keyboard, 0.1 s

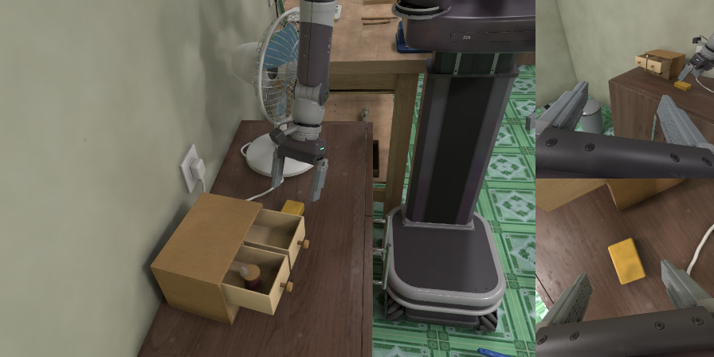R -7 618 686, -23 91 -35, -83 0 56, 94. L 490 470 624, -86 7 -51, -48 21 85, 94. Camera 694, -7 64 76, 99 11 0

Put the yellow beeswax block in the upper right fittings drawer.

R> a1 f3 s1 x5
